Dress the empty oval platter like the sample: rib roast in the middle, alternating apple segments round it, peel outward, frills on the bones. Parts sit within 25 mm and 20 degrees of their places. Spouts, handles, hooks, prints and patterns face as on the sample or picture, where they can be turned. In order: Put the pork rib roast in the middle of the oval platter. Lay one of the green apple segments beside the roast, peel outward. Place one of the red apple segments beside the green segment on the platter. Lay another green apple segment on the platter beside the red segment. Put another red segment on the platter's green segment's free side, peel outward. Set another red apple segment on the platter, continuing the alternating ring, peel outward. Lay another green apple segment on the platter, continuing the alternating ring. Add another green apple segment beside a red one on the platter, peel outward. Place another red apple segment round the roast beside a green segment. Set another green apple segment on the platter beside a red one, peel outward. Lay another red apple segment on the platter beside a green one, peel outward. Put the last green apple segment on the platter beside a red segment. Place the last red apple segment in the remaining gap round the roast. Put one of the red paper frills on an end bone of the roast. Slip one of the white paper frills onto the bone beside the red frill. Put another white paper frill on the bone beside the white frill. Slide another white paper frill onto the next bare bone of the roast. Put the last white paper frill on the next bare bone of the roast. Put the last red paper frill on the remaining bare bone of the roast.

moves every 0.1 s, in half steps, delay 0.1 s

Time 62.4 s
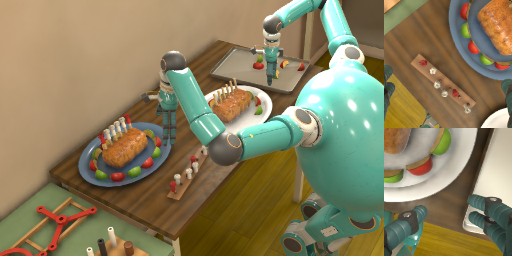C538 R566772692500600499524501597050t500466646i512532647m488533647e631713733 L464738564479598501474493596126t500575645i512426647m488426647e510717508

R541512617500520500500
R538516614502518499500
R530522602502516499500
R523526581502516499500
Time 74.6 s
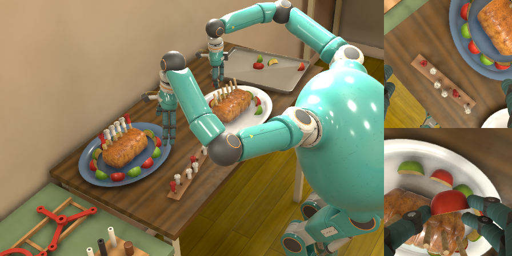C538 R504770673501600500514500599038t500472645i512530647m488524646e571714705 L464738564479598501474494596126t500575645i512426647m488426647e510717508

R426532397501478502500
R440544395500482500500
R475560413500488500500e462526439
R509570441501494502500
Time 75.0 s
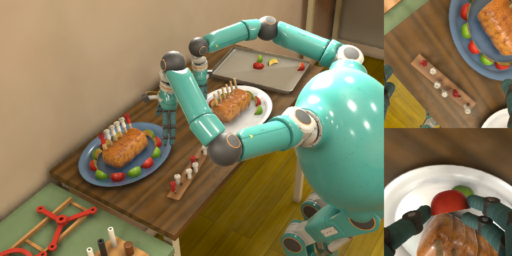C538 R492780652501600501501499600038t500472645i512530647m488524646e558720686 L463738563479598501474493596126t500575645i512426647m488426647e510717508

R522566470
R520554490
R510534497498500501500
R502518499t500504500i500493499
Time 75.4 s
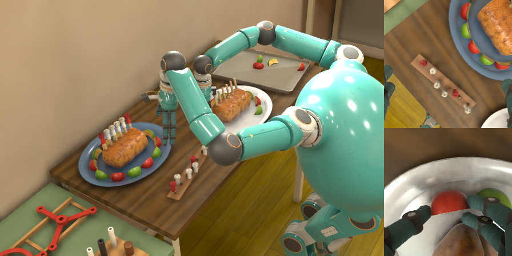C538 R496791648500600500500500600038t500472645i512530647m488524646e557724688 L464738564479598501474494596126t500575645i512426647m488426647e510717508

R500508500t500501500i500498500
R500504500t500499500i500501500m500501500
Rt500498500i500502500m500502500
Ri500502500m500503500
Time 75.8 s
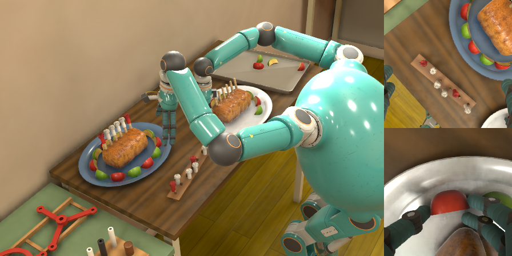C538 R496792648500600500499500600042t500470645i512532647m488525646e557725688 L464738564479598501474493596126t500575645i512426647m488426647e510717508

Rm500502500
hold
Ri500499500m500503501
R500494500t500499500i500498500
R501482502m500503501
R497458503t500499500m500502500
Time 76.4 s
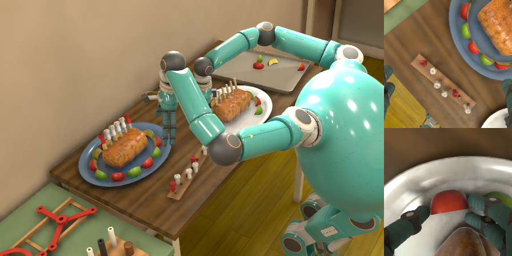C538 R496791648500600500499500600044t500469645i512531647m488529647e557724688 L464738564479598501474493596126t500575645i512426647m488426647e510717508

R493436511t500497500i500502500m500504500
R494416527500502500500t500497500
R500406548500506500500m500503500
R521420575500514500500
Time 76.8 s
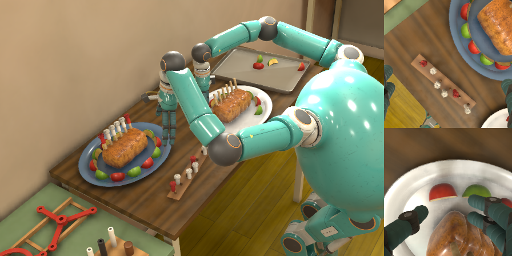C538 R495774654500600500502500600049t500467645i512533647m488532647e560717689 L464738563479598501474493596126t500575645i512426647m488426647e510717508

R545442597500524500500
R562462611500532500500e572468589
R572478612502536499500e580476588
R578494608501536497500e587486584
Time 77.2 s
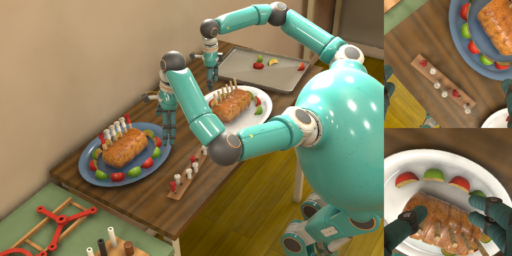C538 R507764676499600500524500597050t500466645i512533647m488533647e575710707 L464738564479598501474493596126t500575645i512426647m488426647e510717508

R581502607499536498500e591494578
R585506605500538500500e598496572
R584508602500536500500
R586510601499536498500
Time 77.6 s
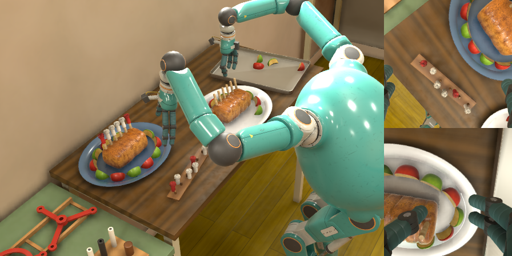C538 R526765699499600500549500587050t500466645i512533647m488533647e596709723 L464738564479598501474493596126t500575645i512426647m488426647e510717508

R588514602501536497500
R588516600502536499500
R590518600500538500500e603512529
R589520598499538498500
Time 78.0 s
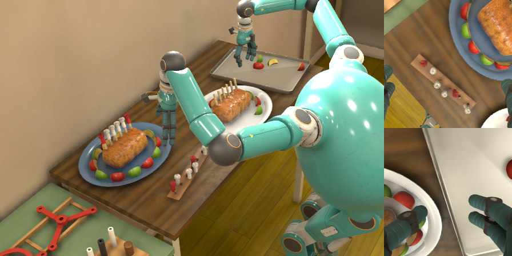C538 R545769721499600500571500570050t500466645i512533647m488533647e619713732 L464738564479598501474493596126t500575645i512426647m488426647e510717508

R589520596499536498500
R589524596500536500500
R588526594502536499500
R581530586502534499500
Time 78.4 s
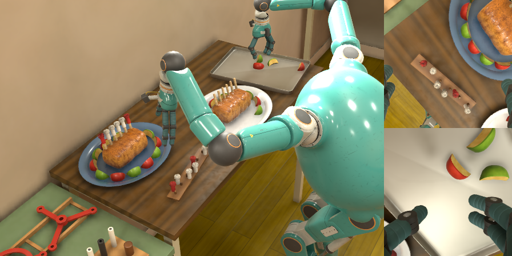C538 R565774742500600500588500548050t500466645i512533647m488533647e638718734 L464738564479598501474493596126t500575645i512426647m488426647e510717508

R568530571500530500500
R546528546500522500500
R524524522502514499500
R507514508501508497500
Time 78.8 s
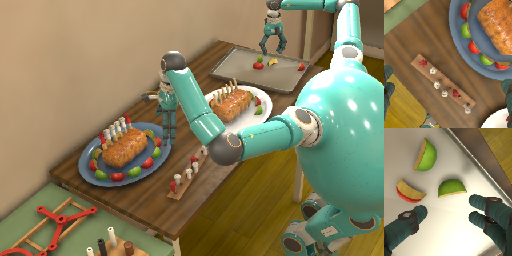C538 R576780752500600500595500532050t500466645i512533647m488533647e647720734 L464738564479598501474493596126t500575645i512426647m488426647e510717508

hold
R500500500500500500500
hold
hold
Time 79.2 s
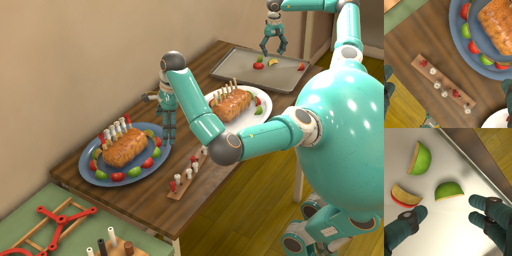C538 R576781753500600500595500531050t500466645i512533647m488533647e647721734 L464738564479598501474493596126t500575645i512426647m488426647e510717508

R499506498500496500500
R501514497500494500500
R501526497
R502534499
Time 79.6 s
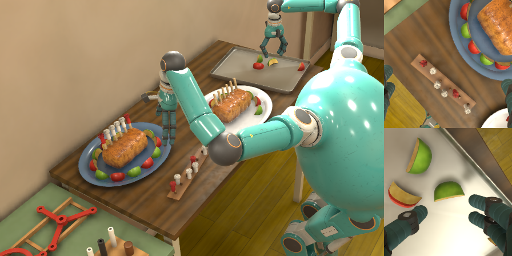C538 R576784752500600500594500533050t500466645i512533647m488533647e648721734 L464738564479598501474493596126t500575645i512426647m488426647e510716508

R500540500
R498538501
R500530500
R500518500t500504500i500495500m500496500
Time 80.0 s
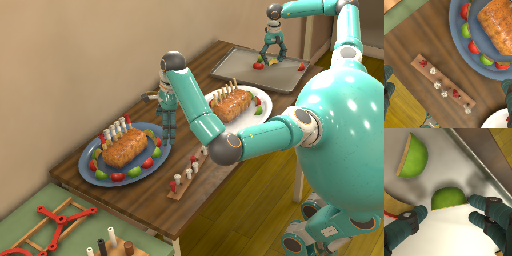C538 R576792752500600500594499533050t500466645i512533647m488533647e647723734 L464738564479598501474493596126t500575645i512426647m488426647e510717508

R500510500t500512500i500488500m500488500
Rt500512500i500488500m500488500
Rt500501499i500499499m500501499
Rt500503498i500496498m500503499
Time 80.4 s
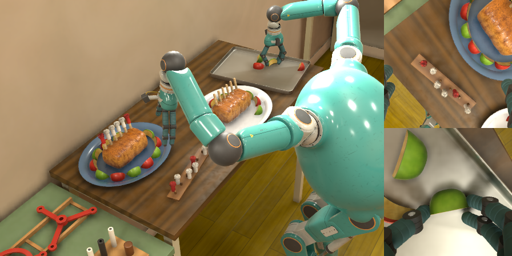C538 R576793752500600500594500533039t500471646i512530648m488524646e647723734 L464738563479598501474493596126t500575645i512426647m488426647e510716508

R503504501498500501500t500504497i500494497m500502499
Rt500505499e499494498
R500500500t500507499i500493499m500497500
hold
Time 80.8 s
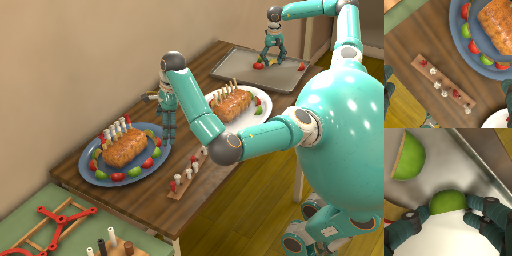C538 R576793752500600500594500533040t500471645i512530646m488526646e647722734 L464738563479598501474493596126t500575645i512426647m488426647e510717508

hold
R500496500i500492499
R500490500
R499474498
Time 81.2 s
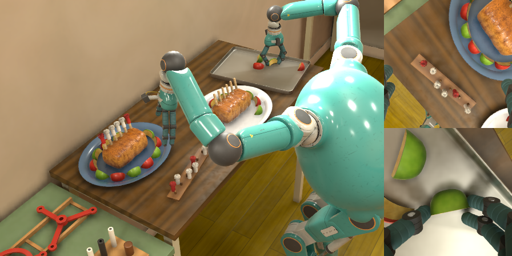C538 R576792752500600500594500533038t500472645i512530647m488524646e647722734 L464738564479598501474493596126t500575645i512426647m488426647e510717508

R493456492i500490498m500499500
R478444471500498500500
R458440446502494499500
R442442422502482499500
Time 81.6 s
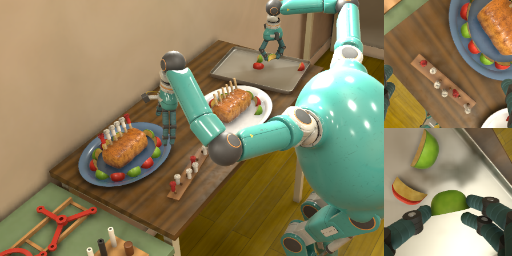C538 R572781746500600500594500535037t500472645i512529647m488523646e644720734 L464738564479598501474493596126t500575645i512426647m488426647e510717508

R432446408500470500500e439474500
R428454403499460498500e428470497
R425458400499450498500e420470493
R427462399498446501500e415474489
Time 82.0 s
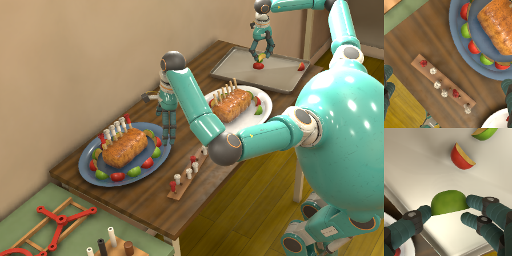C538 R556771726500600500580500560037t500472645i512529647m488523646e629714733 L464738564479598501474493596126t500575645i512426647m488426647e510717508

R426464397498444501500e409476482
R426468397498446501500e406474475
R424470396500446500500
R426472395500446500500
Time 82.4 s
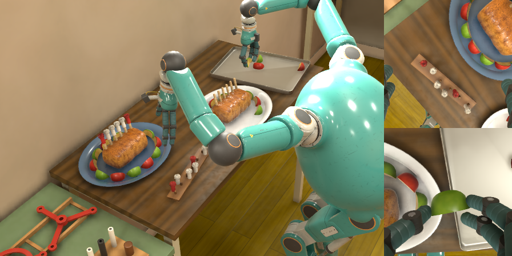C538 R540763703500600500549500587037t500472645i512529647m488523646e609708728 L464738564479598501474494596126t500575645i512426647m488426647e510717508

R427474395498446501500
R429476394498446501500
R429480392498444501500e406486435
R429486392500446500500
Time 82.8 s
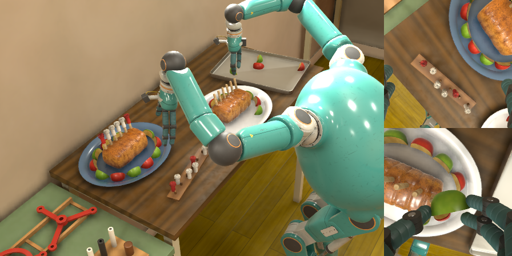C538 R524758680501600500509500600037t500472645i512529647m488523646e588706716 L464738564479598501474494596126t500575645i512426647m488426647e510717508

R430490388501446502500
R432496389499446503500
R434504389498446501500
R440524389500446500500e429518405
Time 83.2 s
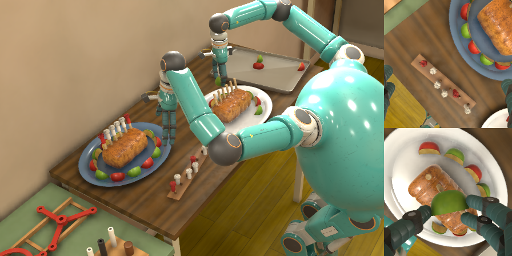C538 R509757656501600500469500595037t500472645i512529647m488523646e569707697 L464738564479598501474494596126t500575645i512426647m488426647e510717508

R450546394500446500500e442526413
R470576417499452503500
R490602442499462503500
R506610471498476501500
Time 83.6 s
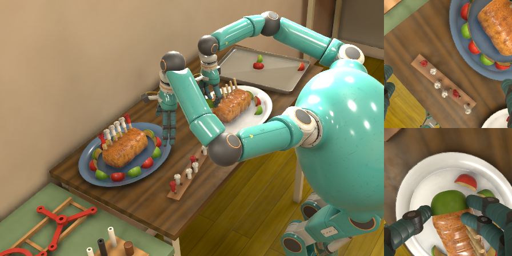C538 R501772638500600500438500578037t500472645i512529647m488523646e558716684 L464738563479598501474493596126t500575645i512426647m488426647e510717508

R512598490498488501500
R512580498
R506556500500498500500
R503534501
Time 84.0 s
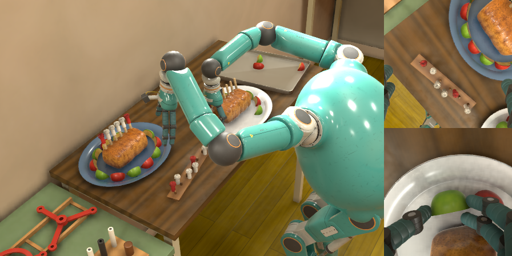C538 R503790636500600500433500574037t500472645i512529647m488523646e557725687 L464738564479598501474493596126t500575645i512426647m488426647e510717508

R500518500t500505499i500493499
R500508500t500502500i500498500
R500504500t500499500i500501500m500501500
Rt500498500i500502500m500502500
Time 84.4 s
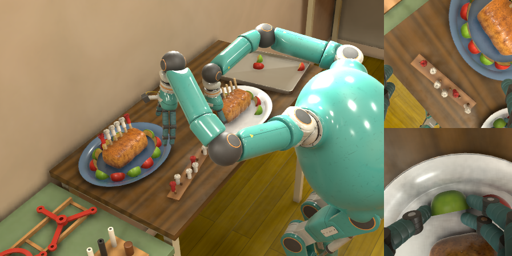C538 R503792636500600500433500574038t500472645i512530647m488523646e556726687 L464738564479598501474493596126t500575645i512426647m488426647e510717508

Rt500497500i500502500m500503500
hold
Ri500502500
Rm500501500
Ri500502500
R500494500i500502500
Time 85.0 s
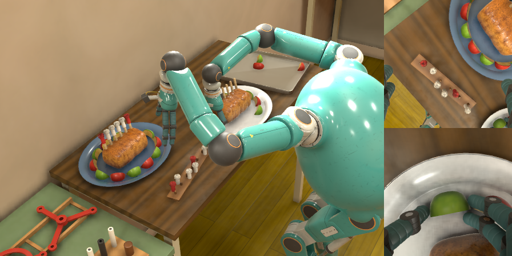C538 R503792636500600500433500574043t500469645i512532647m488526646e556726687 L464738564479598501474493596126t500575645i512426647m488426647e510717508

R498484501
R492466500i500499500m500503500
R482446502t500497500i500501500m500506501
R466428506500504500500m500506501
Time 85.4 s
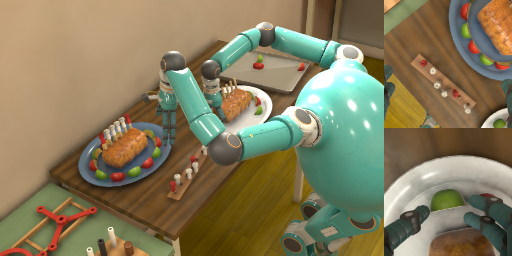C538 R502785636500600500433500574045t500468645i512533647m488529646e556723685 L464738564479598501474493596126t500575645i512426647m488426647e510717508

R453418517500508500500i500501500
R459420549500522500500
R472428580500536500500
R499448605501550502500m500501500e531468551
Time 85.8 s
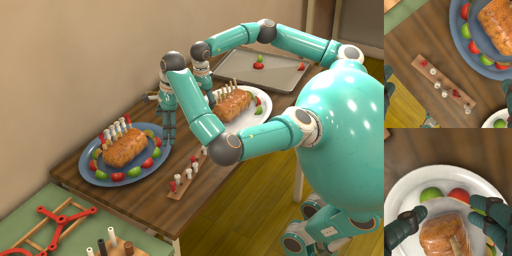C538 R493768646501600500446501584050t500466645i512533647m488532647e557717683 L464738563479598501474493596126t500575645i512426647m488426647e510717508

R526472616501560502500e546470580
R543488619500564500500
R555496615500564500500
R560504613502566499500
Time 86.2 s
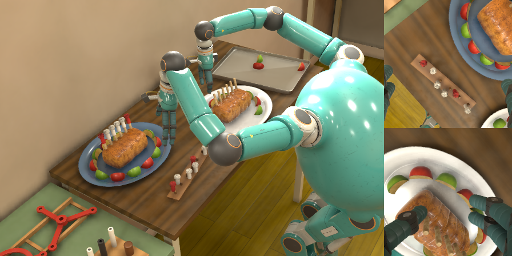C538 R502765671499600499489501599050t500466645i512533647m488533647e569712702 L464738564479598501474493596126t500575645i512426647m488426647e510717508

R564506610502566499500
R567510609499564498500
R571512606499564498500e583492564
R573514605499566498500
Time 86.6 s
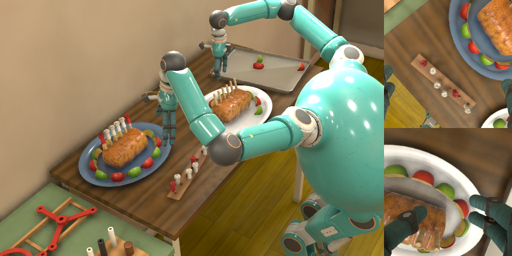C538 R516767695500600499537501593050t500466645i512533647m488533647e587711718 L464738564479598501474493596126t500575645i512426647m488426647e510717508

R572512603502566499500
R574516603502564499500
R576518602500564500500
R577520600500566500500
